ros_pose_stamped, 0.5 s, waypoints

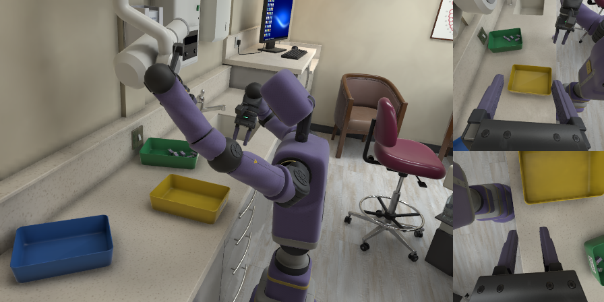R 257 -100 224, 9 41 -91, 99 0 10, 30. L 353 201 439, 13 -87 -48, -99 -6 -15, 66. Camera -19 1034 713, 25 -88 -41, -95 -31 8
right_pose: {position: {x: 0.2566, y: -0.1001, z: 0.2241}, orientation: {x: -0.683, y: -0.698, z: -0.184, w: 0.113}}
right_gripper: {position: 0.0297}
left_pose: {position: {x: 0.3534, y: 0.2013, z: 0.4387}, orientation: {x: 0.599, y: -0.617, z: 0.414, w: 0.299}}
left_gripper: {position: 0.0657}

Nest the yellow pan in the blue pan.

right_pose: {position: {x: 0.2564, y: -0.0995, z: 0.2241}, orientation: {x: -0.683, y: -0.698, z: -0.184, w: 0.113}}
left_pose: {position: {x: 0.3001, y: 0.1483, z: 0.2775}, orientation: {x: 0.655, y: -0.670, z: 0.289, w: 0.196}}
left_gripper: {position: 0.0248}
